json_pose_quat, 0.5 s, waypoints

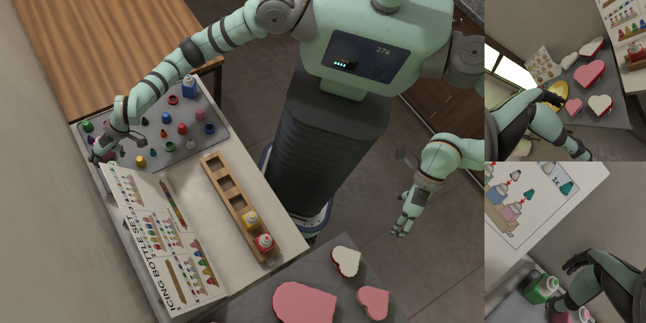R 436 -589 131, -1 0 -100, 73 -69 -1, 54, tips 12 6 105, 18 72 105, 3 73 106. L 375 209 245, 0 0 -100, -100 0 0, 81, tips 13 10 103, 18 -89 104, 3 -90 105. Base. Camera 800 -135 1137, -44 -8 -90, -31 95 7
{"right": {"position": [0.436, -0.589, 0.131], "rotation": [0.003, -0.918, -0.396, 0.004], "gripper": 0.054, "thumb": [0.012, 0.006, 0.105], "index": [0.018, 0.072, 0.105], "middle": [0.003, 0.073, 0.106]}, "left": {"position": [0.375, 0.209, 0.245], "rotation": [0.001, 0.707, -0.707, -0.001], "gripper": 0.081, "thumb": [0.013, 0.010, 0.103], "index": [0.018, -0.089, 0.104], "middle": [0.003, -0.090, 0.105]}, "base": [0.000, 0.000, 0.000]}

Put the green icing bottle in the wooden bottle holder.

{"right": {"position": [0.440, -0.595, 0.127], "rotation": [-0.001, -0.918, -0.396, 0.004], "thumb": [0.013, 0.005, 0.105]}, "left": {"position": [0.374, 0.209, 0.245]}, "base": [0.000, 0.000, 0.001]}
